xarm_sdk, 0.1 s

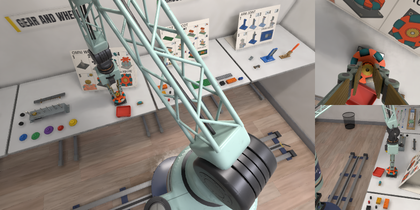R 679 272 91, 0 0 -100, 17 -99 0, 28. Camera 43 189 919, 48 -16 -87, -32 -95 0
arm.set_servo_cartesian([679.3, 272.1, 91.0, -180.0, 0.0, 9.8])
arm.set_gripper_position(136)

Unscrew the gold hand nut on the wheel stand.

arm.set_servo_cartesian([679.3, 272.2, 91.0, -180.0, 0.0, 8.4])
arm.set_gripper_position(191)
